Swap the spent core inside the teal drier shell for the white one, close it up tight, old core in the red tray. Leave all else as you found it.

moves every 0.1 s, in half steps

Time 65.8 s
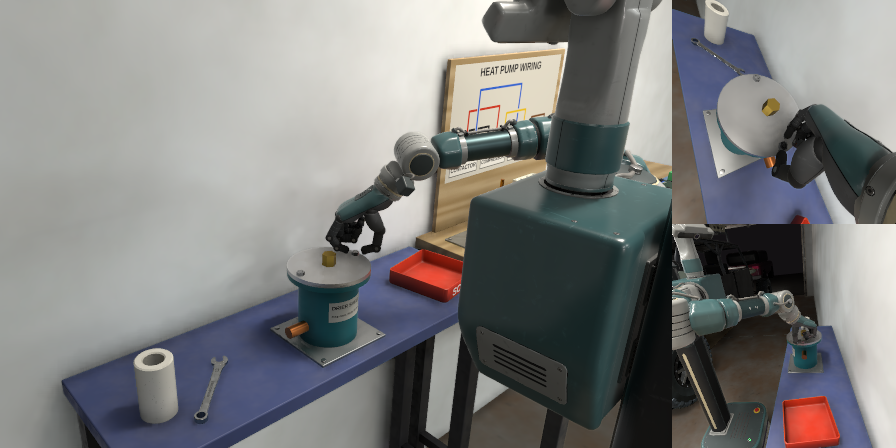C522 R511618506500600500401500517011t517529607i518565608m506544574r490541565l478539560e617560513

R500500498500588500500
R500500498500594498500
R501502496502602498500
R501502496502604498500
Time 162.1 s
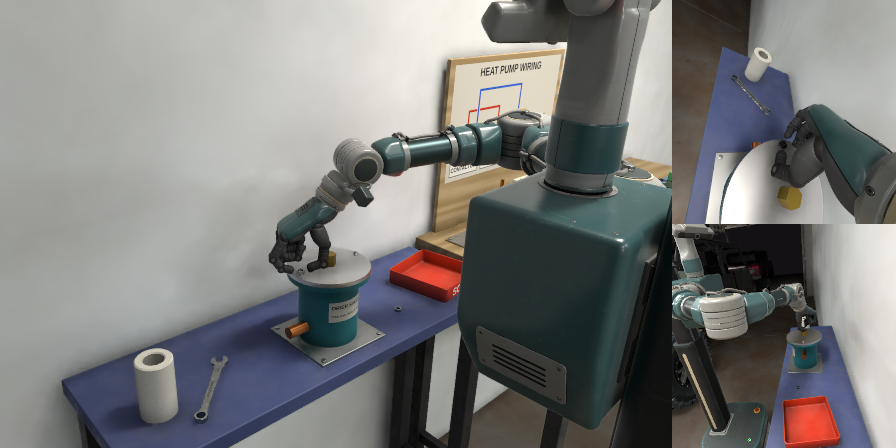C522 R486617484500600501402500483011t518528607i518565608m507543573r490541564l479539558e588564516

R502502496500590500500
R501502496500598498500r500500501l500500501
R498500498502606498500e433498491
R498502498502612498500
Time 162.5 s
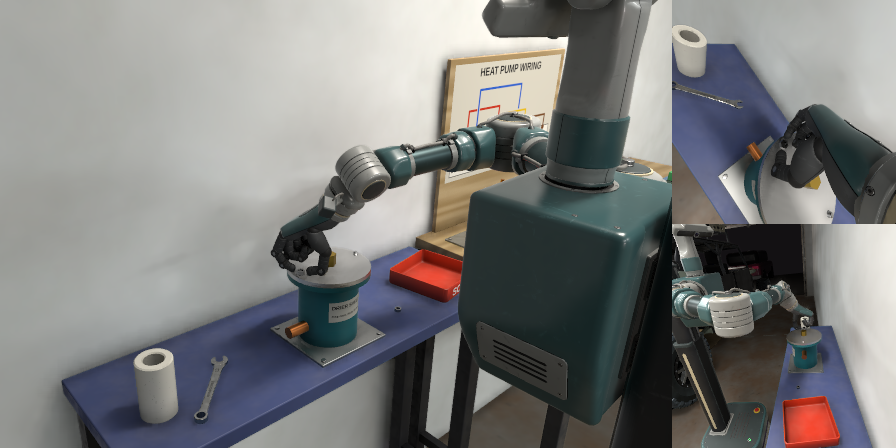C522 R487618484500600500412501547011t518528607i517565608m507543574r490541566l479539559e581565515

R501502496502614498500e402502479
R501502496502616498500
R501502496502596498500e413506471
R501502496502556498500
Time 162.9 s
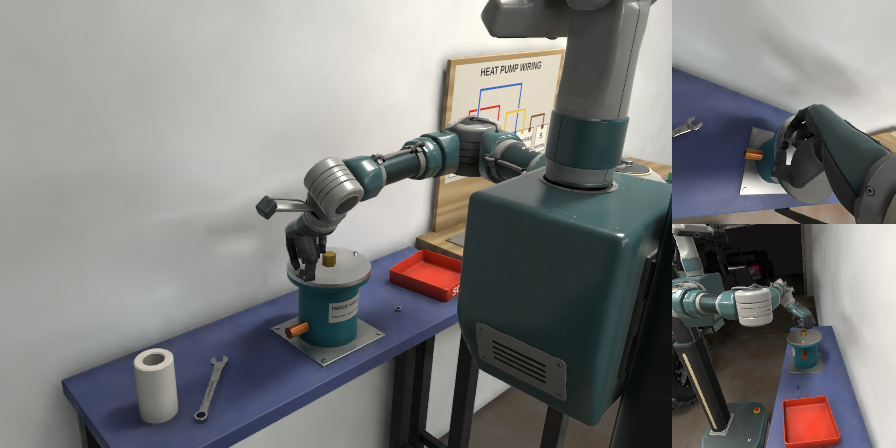C522 R487618484499600500467500594011t518528607i517565608m507543574r490541566l479539559e562566510

hold
hold
hold
Rt499502500i500497500
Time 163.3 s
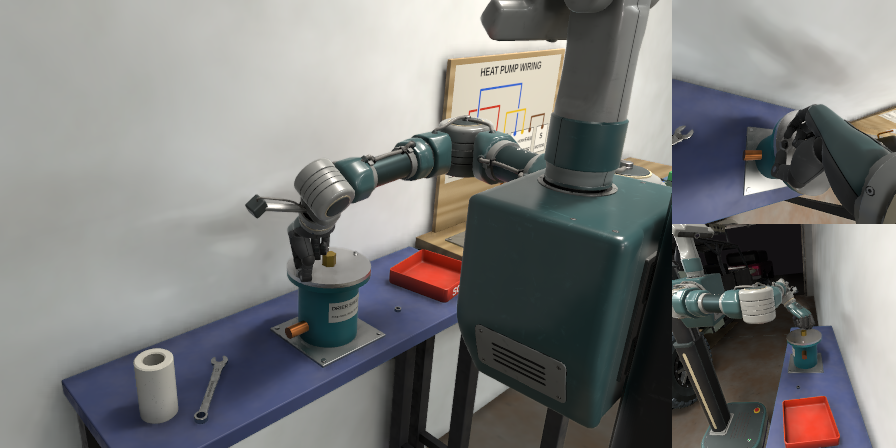C522 R487618484500600500475500597011t518528607i517565608m507543574r490541566l479539559e560566509

Rt500505500i501495500
R500500498t500505500i501495500
R502500498i501495500
Ri501495500
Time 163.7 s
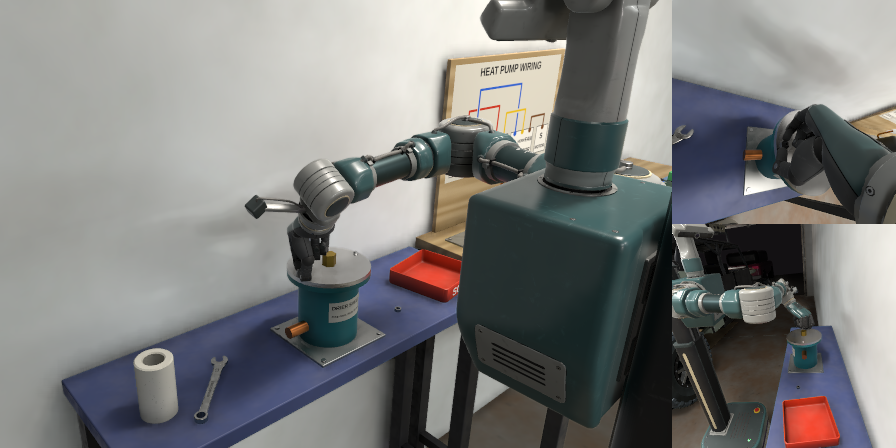C522 R487618484500600500475500597004t518533607i518560608m507543574r490541566l479539559e560566509

Rt500498500i500497500
Rt500500498i500497498
Rt500505497i500494496m500500497r500500497l500500498
R501500496500498500500t501508496i502492495l501500497
R501498496500478500500m500500497r500500497
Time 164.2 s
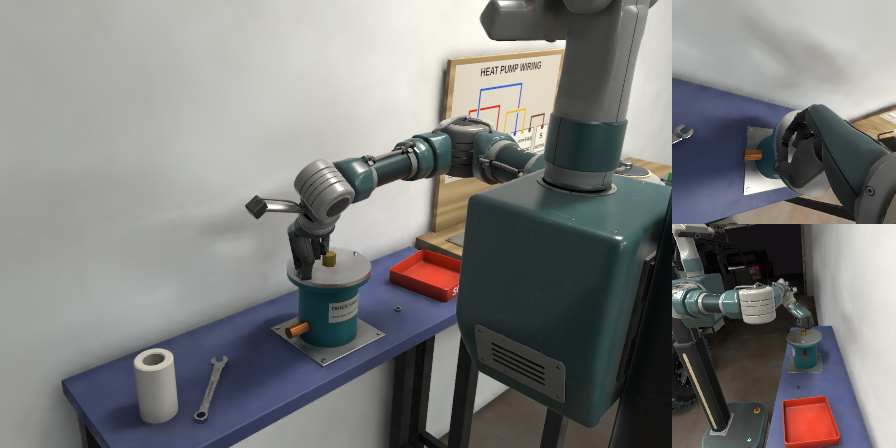C522 R487619484500600500474500596001t518534605i519558608m507543571r490541563l479539557e560566509

R502498498500452500500t501508497i502490495m500500497r500500497l501501497
R502498500500422500500m500500497
R500498500498398500500m500500497r500500497l500500498e593494528
R498498500498384502500m500500497r500500497l500500498
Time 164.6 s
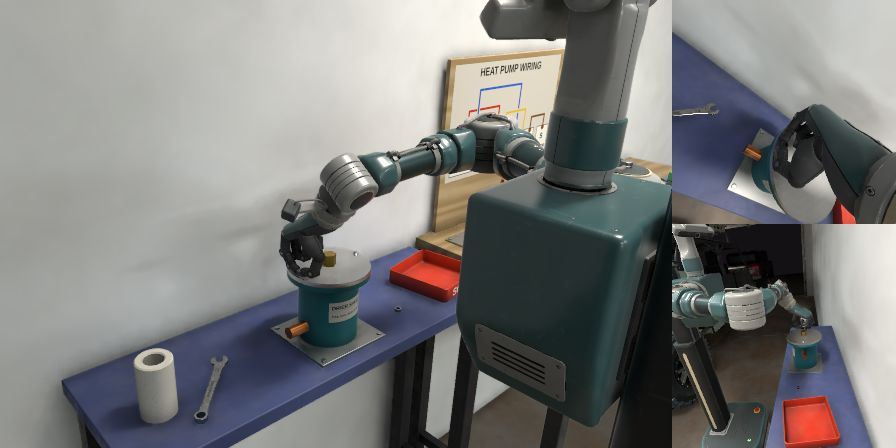C522 R487618484502600500426501567001t518535606i519557608m507543567r490541560l479539554e572565514

R498498498500382502500
R498498498499392504500m500500497r500501498l500501498
R498498498500402502500
R498498498498410504500
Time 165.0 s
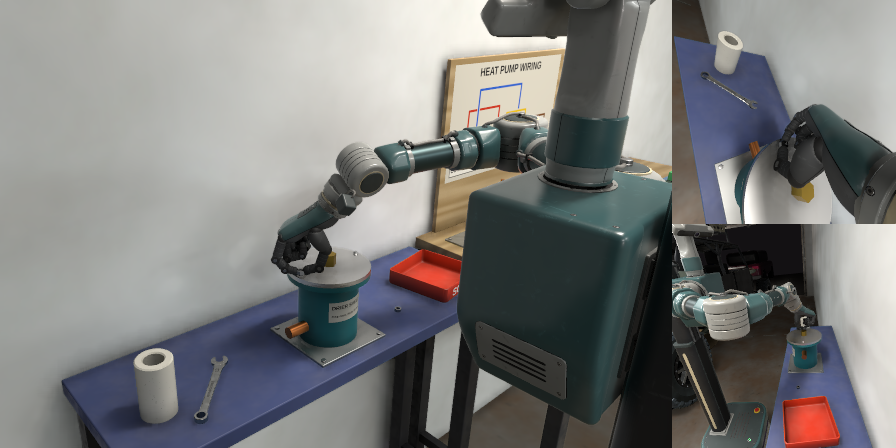C522 R486618484501600501400501501001t518535606i519557608m507543564r490541557l479540552e586565516

R498498498499414504500m500501498r499501499l500501499
R498498500499416504500e494500501
R496498498500412502500e476526497
R498498498500406500500m500501500r500501499
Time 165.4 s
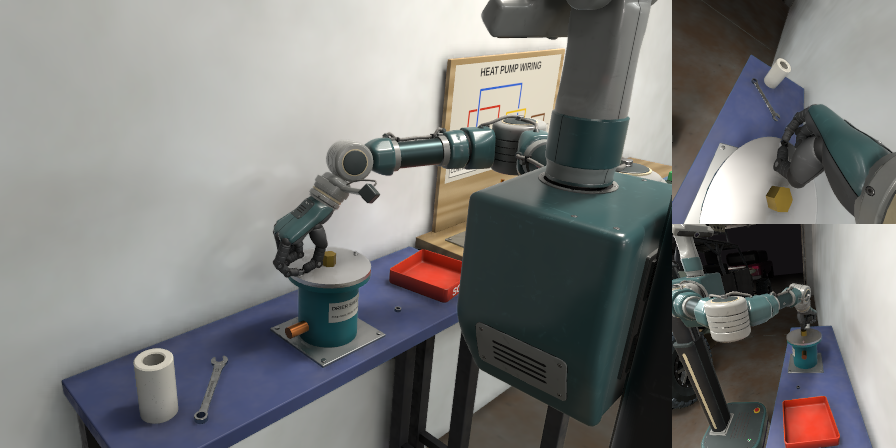C522 R486618484500600501417500444001t518535606i519557608m507545563r490542557l478541551e586567516

R498500498498398500500
R499500496498390500500
R499500496498384500500
R499500494498382500500e393506468
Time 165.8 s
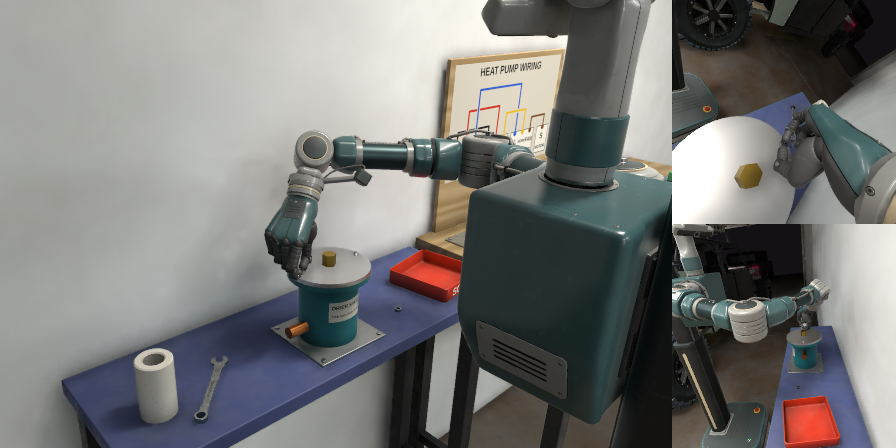C522 R486618483499600500478500402002t518535606i519557608m507545563r490543556l478541551e571574513

R501498494500390500500
R501498496500430500500
R501498496
R500498498500496498500
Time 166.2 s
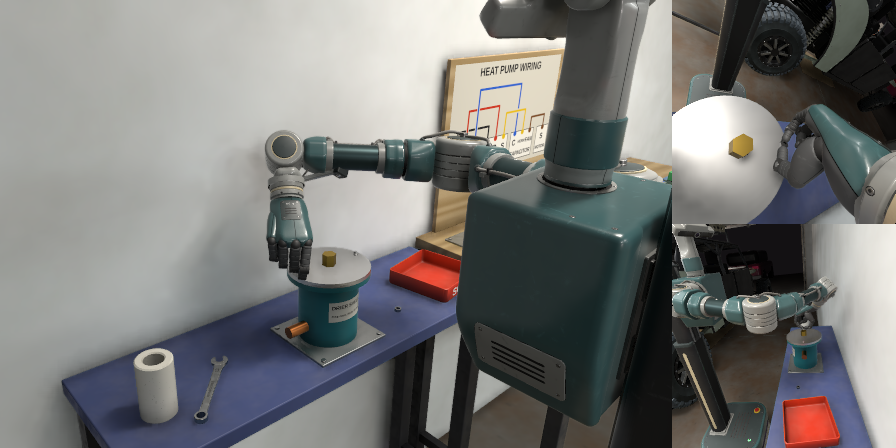C522 R486618483499600499519500402002t518534606i519557608m507545563r490543556l478541551e559574508

R500498498
hold
Rt501507497i501491495
R500498498500502500500t500503499i500495498
R502496498500506500500t500499500i501500500
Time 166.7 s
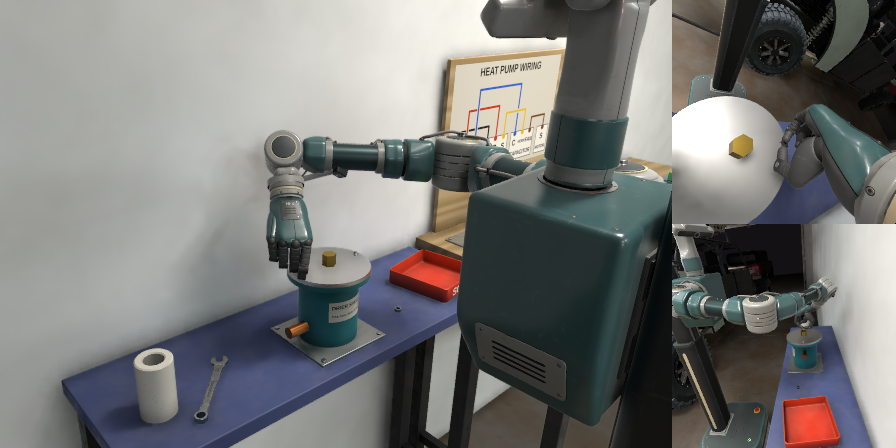C522 R486618483500600500519500402002t518534606i518557609m507545563r490543556l478541551e558574508

R502496498500524500500i501501500
R502496500502550500500t500498500i500501500e548500518
R502496500502580500500t500498500i499502499
R502496500500602500500t500496500i499503499e587492529
